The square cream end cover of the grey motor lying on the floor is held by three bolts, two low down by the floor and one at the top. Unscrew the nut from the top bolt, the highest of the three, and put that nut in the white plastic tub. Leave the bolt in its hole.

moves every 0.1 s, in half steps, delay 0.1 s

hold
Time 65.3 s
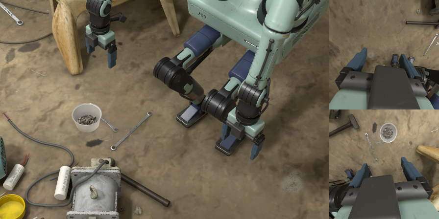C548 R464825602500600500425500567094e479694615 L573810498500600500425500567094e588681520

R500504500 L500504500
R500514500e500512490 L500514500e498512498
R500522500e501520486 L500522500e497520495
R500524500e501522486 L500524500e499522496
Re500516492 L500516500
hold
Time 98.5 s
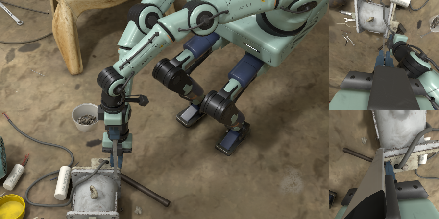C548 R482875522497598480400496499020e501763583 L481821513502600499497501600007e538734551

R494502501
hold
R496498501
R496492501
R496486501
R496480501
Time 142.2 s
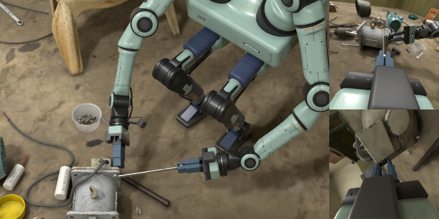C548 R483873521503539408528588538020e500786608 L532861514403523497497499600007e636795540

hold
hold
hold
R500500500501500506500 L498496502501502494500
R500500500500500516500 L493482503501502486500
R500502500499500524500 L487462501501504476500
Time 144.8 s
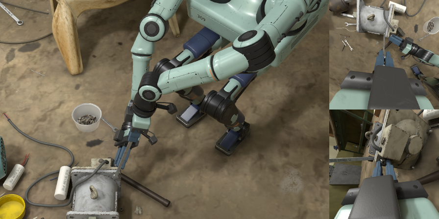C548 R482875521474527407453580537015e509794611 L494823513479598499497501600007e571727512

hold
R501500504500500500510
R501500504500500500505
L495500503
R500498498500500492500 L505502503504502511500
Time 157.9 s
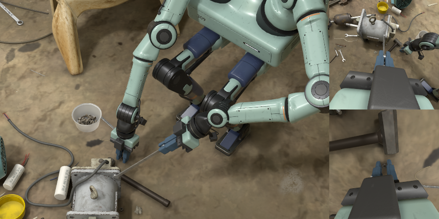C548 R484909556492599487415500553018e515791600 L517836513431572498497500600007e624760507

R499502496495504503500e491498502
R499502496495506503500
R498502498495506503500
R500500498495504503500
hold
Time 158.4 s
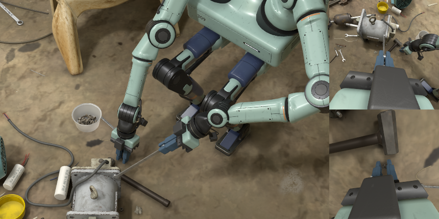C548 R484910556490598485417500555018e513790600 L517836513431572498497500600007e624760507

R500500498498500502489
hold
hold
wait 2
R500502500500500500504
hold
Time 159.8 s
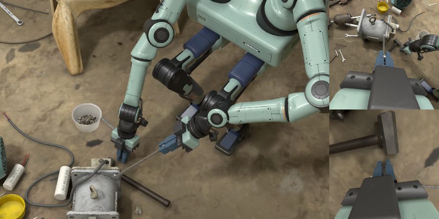C548 R484910555489598484417500555012e512790600 L517836513431572498497500600007e624760507

R502474500
R503466505
R504462509
R502460509
R500468508500502498500
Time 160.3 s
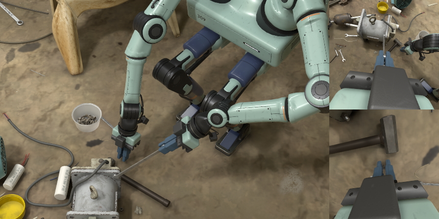C548 R485904555489598484416500555012e503777593 L517836513431572498497500600007e624760507

hold
hold
hold
R500500500
hold
R497496505
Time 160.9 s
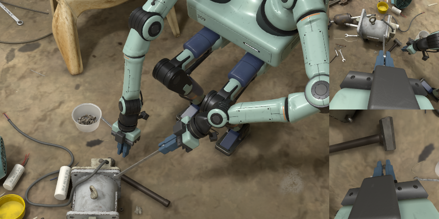C548 R485901556490598484417501556012e502773590 L517836513431572498497500600007e624760507

R489486514
R475470529
R460450544
R444440561502502500500
R429438570502506502500
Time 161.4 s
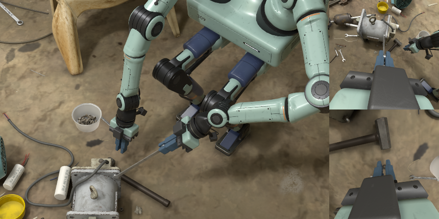C548 R480895562490598484417501555012e503765583 L517836513431572498497500600007e624760507

R426450578503510503500
R424466584503514503500
R422480587505518503500
R421488589505522503500e444492549
R419492589505522503500
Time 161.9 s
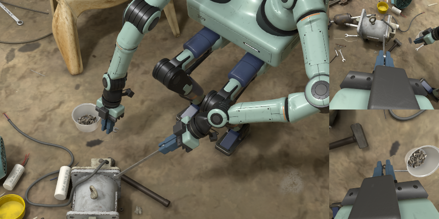C548 R466888577487598487422498562012e496759586 L517836513431572498497500600007e624760507

R419494589505524503500
R422502587505522503500
R424516584505522503500
R438542568505518503500
R457572548503512503500
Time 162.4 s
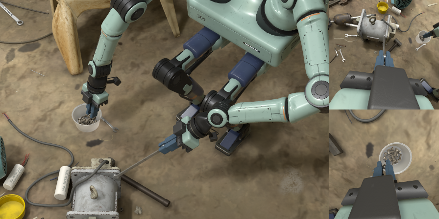C548 R449889596483598493434494574012e487762599 L517836513431572498497500600007e624760507

R478584524
R494574507
R503550497
hold
hold
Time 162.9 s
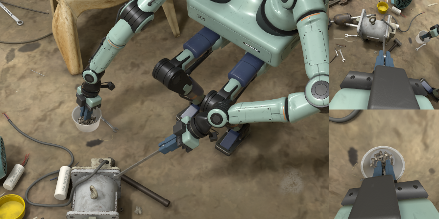C548 R446902599483598495435493576012e496780606 L517836513431572498497500600007e624760507

R502504498
hold
hold
R500502500
R500504500500500500514
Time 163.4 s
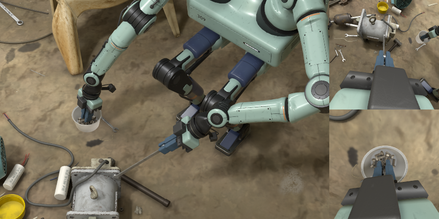C548 R447902598482598495435493576012e496781606 L517836513431572498497500600007e624760507

R500506500
hold
hold
hold
L500500500
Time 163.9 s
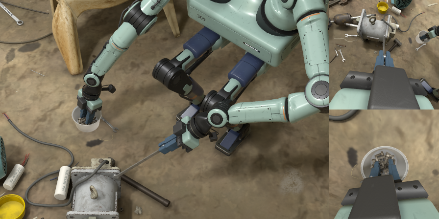C548 R447903598482598495435493576026e497782607 L517836513431572498497500600007e624760507

R500498500 L500500498
R500484502 L499500494
R498468502 L500500492
R498442502 L500500490
R500422498 L500498490
R506408491e432374475 L500498490
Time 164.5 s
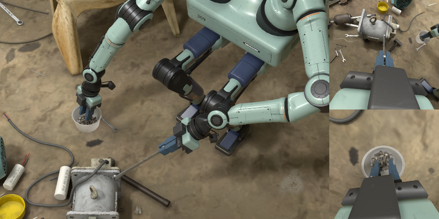C548 R446896599482598495436492576026e490771603 L517836512431572498497500600007e624758506

R512410484e448382476 L500500490
R511434486
hold
R504486499 L500498498
hold
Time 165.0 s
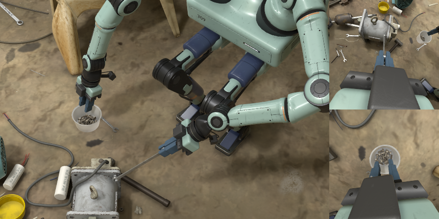C548 R447884597482598495435493576026e483756600 L517836511431572498497500600007e623758506

hold
hold
R508488490497504495504 L514486501
R515474477494510490500 L531468501
R527454459487518483500 L551444501503498503500
R538438449485526476500 L558430505507496504500e566442496
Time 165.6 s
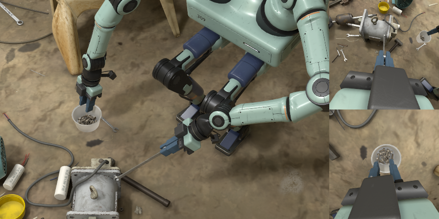C548 R449881595485599493437496578030e483752598 L520833511431572498497500600007e627754505

R544426440482530471500 L547434510519492506500e561454501
R549422435482532469500 L523450517528486510500e542472503
R549422435480532469500 L499466522536482512500e525496506
R549422433480532469500 L484478525538482512500e509512506
R547420435480534469500 L476488525540480513500e504528509
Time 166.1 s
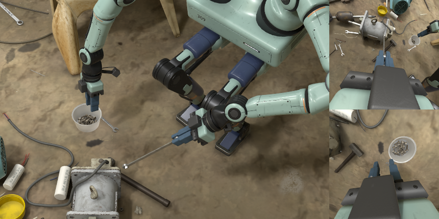C548 R457867583501598482456517588030e483738592 L526823513427568504489483598007e635749505

R548420433480532469500 L472492525540480513500
R546418432480532469500 L470494526540480513500
R546418432480532469500 L468492526538480514500
R546418432480532469500 L468492526538480514500
R546418430480532469500 L470494524540480513500
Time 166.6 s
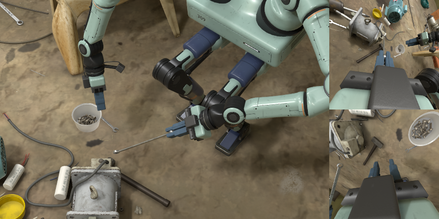C548 R466851569516593466483536592030e483725591 L520821519420560511479456588007e635756508

R544418432480532469500 L470494524540480513500
R544418430480532469500 L470494524538482512500
R544418432480532469500 L473494521532484511500
R544418432480532471500e507450506 L481494514525488509500
R544418432480532471500 L488496508517492506500
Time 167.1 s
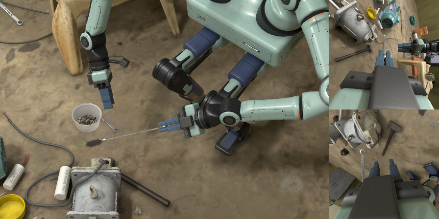C548 R475834555525583450512549586030e484714593 L515820523414550514473434570007e634764511

R545424426480532471500
R545450416481528473500
R547482408485524476500
R540512419
R530528437
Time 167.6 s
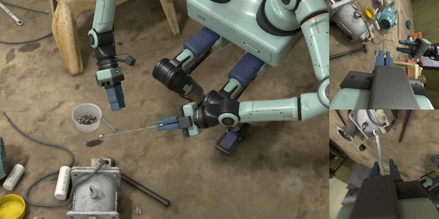C548 R484824539527571435538554575030e485711592 L513819524413547515473430566007e634764511

R517526461
hold
hold
hold
hold
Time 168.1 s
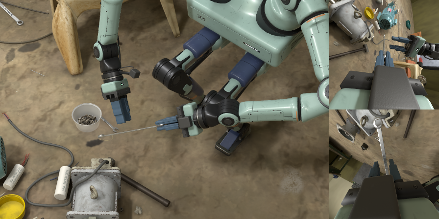C548 R487827532527570434540554574030e486715589 L514819524413547515473430566007e634764511

R506514489500502500492
R511526476
R515532470
R512528472
R509522477
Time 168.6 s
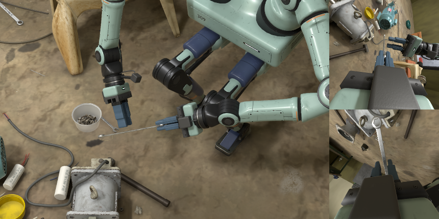C548 R489831529527570433541554573022e487719587 L514819524413547515473430566007e634764511

R505514485
hold
R501504496
hold
R500502500500500500478
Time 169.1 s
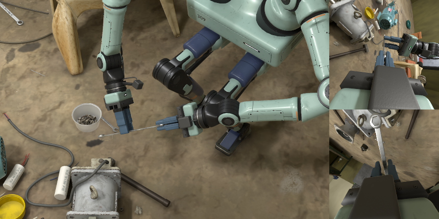C548 R490833527527570433541554573022e488722586 L514819524413547515473430566007e634764511

R500500500
hold
hold
hold
hold
L500500502500500500529
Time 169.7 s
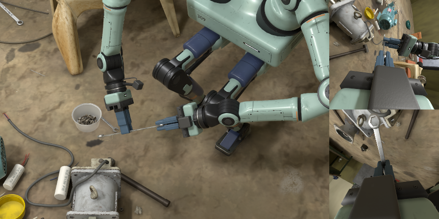C548 R490833527527570433541554573010e488722586 L513819524413547515473430566007e634765511

hold
hold
L500500500
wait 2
L509496498
L523488497e521484498
L545476491e540464496
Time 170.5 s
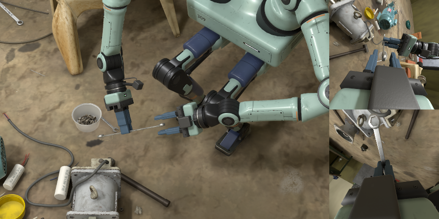C548 R490833527527570433541554573010e488722586 L514819524413547515473430566036e635764511

L566464488e555438492
R499502506502498500500 L582456479e559402484
R495510515503492505500 L588454472
R489520532508484510500 L590452464
R484534554513474515500 L588454456
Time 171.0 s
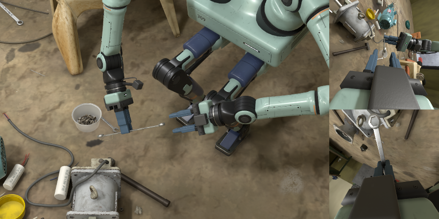C548 R489834528527571435539554575010e488722586 L528812520413547514473430566036e646745508

R479542569516468520500 L579458456e492340482
R475548578517464524500 L563464463
R472550582519464525500 L544474475
R472550582519462525500e508514492
R472550582519462525500e508520490
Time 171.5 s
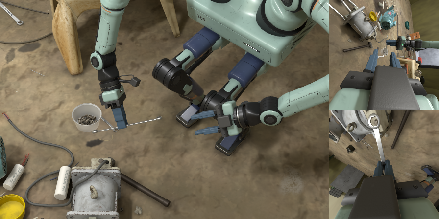C548 R485843542529581450513549586010e488725585 L542804513413547515473430566036e644722506

R474552580519462525500e511520488
R476554581519462527500e508524490 L500500498
R481558578519462527500
R483560576519462525500
R488562573519462525500
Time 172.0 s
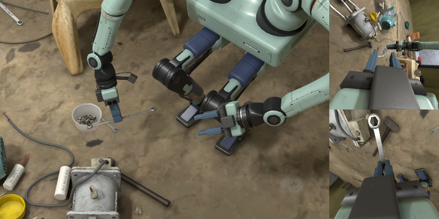C548 R480854558525592468481537591010e490730583 L542804512413547515473430566036e644721506

R490564572517462524500
R495568569517460524500
R495570569517460524500
R496570567519460525500
R498574565517462524500
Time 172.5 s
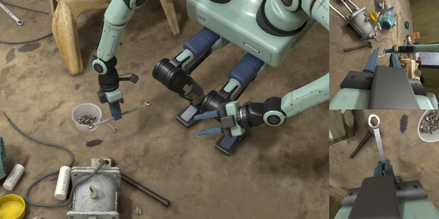C548 R479869573514598487449518584010e491739583 L542804512413547515473430566036e644721506

R500582564517462524500e506564511
R507592561514462521500e504578521
R515604552513464517500e505592532
R526612542508468512500e515604534
R530618529505472507500e535614528
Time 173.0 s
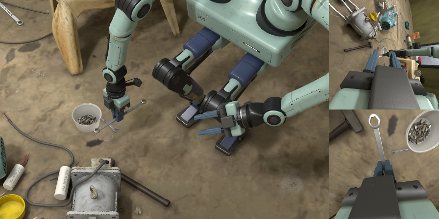C548 R480885584502600498429503571010e492755587 L542804512413547515473430566036e644721506

R531606519501478504500e549608519
R528590512500484502500e547592519
R524564501498494500500e535566518
Re520538511
R517526496498506500500
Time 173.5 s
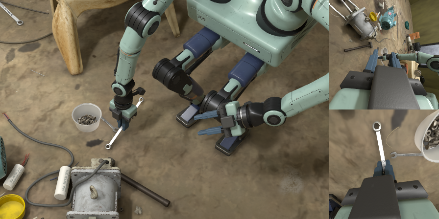C548 R483901588500600501419499559011e499769589 L542804512413547515473430566036e644721506

R500500500500500500500
R500500500
hold
hold
hold
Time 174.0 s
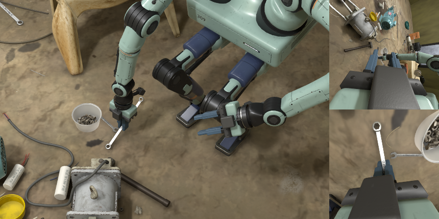C548 R483901588499600501419499558010e498769590 L542804512413547515473430566036e644721506

hold
hold
hold
hold
hold
R503508497498502500507
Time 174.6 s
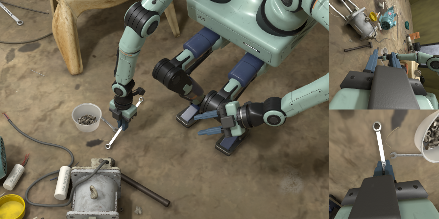C548 R483901588499600501419499558010e499769590 L542804512413547515473430566036e644721506

R505514497498504500500
R507522497498508500500
R509530498498510498507
R511534496498512498500
R513536497498512500507
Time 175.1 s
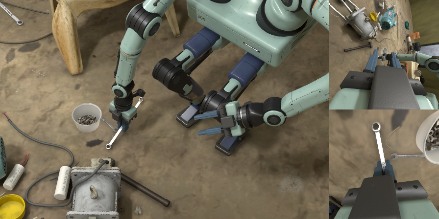C548 R483904588500600500420500560012e501772590 L542804512413547515473430566036e644721506

R515540497498510500500
R517544498498510500507
R502496500500498498507
R499480504502496498507
hold
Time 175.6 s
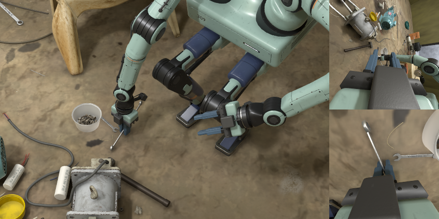C548 R484906588500600500421500562008e503774590 L542804512413547515473430566036e644721506

R498488502500498500497
R498496500500500500500
hold
hold
hold
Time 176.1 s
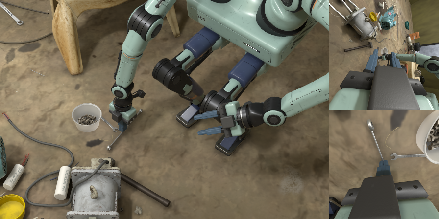C548 R483904588500600501421500561000e501773590 L542804512413547515473430566036e644721506

hold
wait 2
R490502508500496500500
R481504512500492502500
R474510517
R477516513
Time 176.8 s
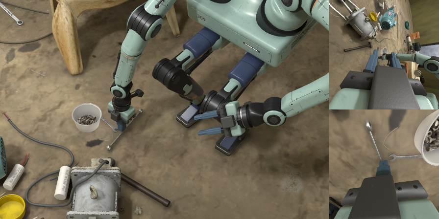C548 R481904590500600500419500559000e501773591 L542804512413547515473430566036e644721506

R484520509
R495520503
R505514497
R514508493
R519502488
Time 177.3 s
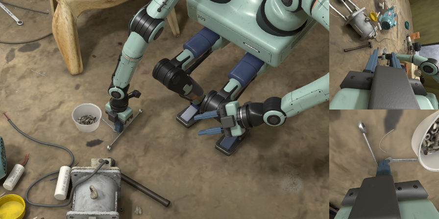C548 R480908590500600500419499558000e503778593 L542804512413547515473430566036e644721506

R521500488
R515498489
R508494493
R502480498
R500468502
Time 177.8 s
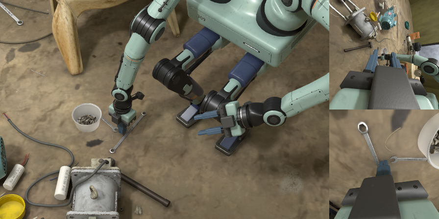C548 R483907589499600500419499559000e503776591 L542804512413547515473430566036e644721506

R498470502
hold
R500492500
hold
hold
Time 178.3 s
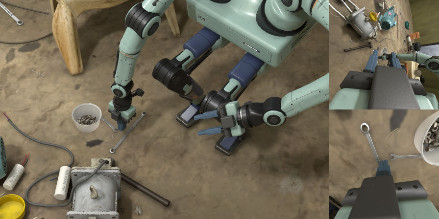C548 R482903589499600500419499559000e499771591 L542804512413547515473430566036e644721506

hold
R500480502500500500540
R500456502500500500540
R499422504500500500540
R498394502500500498524e397388557
R490376506e402376564
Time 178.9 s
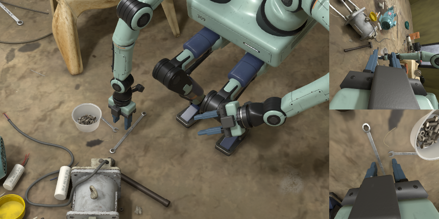C548 R482891589499600500419499559060e488760595 L542804512413547515473430566036e644721506

R483370513e419372560
R474372525498498500500e441374546
R466376534e460376532
R461378539e474378525
R458384540e489378512
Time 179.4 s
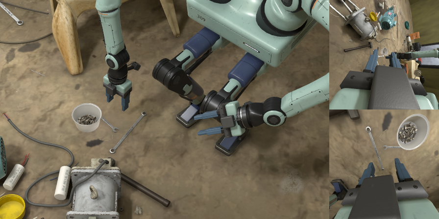C548 R476868594499600499419500558060e475735605 L542804512413547515473430566036e644721506

R464402535e499396504
R474424527e504424499
R484454517e505452495
Re506474493
R497492503e503494495
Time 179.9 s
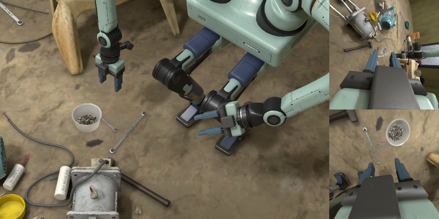C548 R471853599500600499419500558060e475720606 L542804512413547515473430566036e644721506

Re500498498
hold
hold
hold
hold
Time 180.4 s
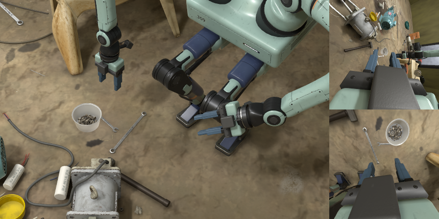C548 R471853599500600500419500558060e475720606 L542804512413547515473430566036e644721506

R500502500 L500502500
hold
hold
hold
hold
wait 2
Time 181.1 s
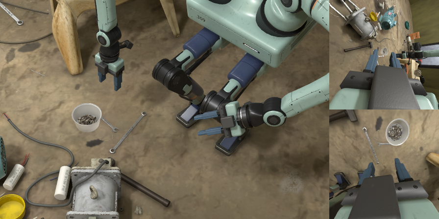C548 R471853599500600500419500558060e475720606 L542804512413547515473430566036e644721506

hold
hold
hold
hold
hold
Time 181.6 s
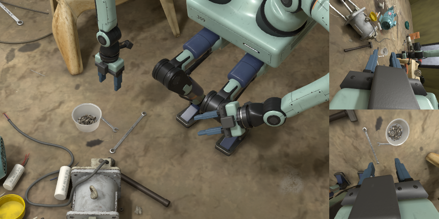C548 R471853599500600500419500558060e475720606 L542804512413547515473430566036e644721506

done
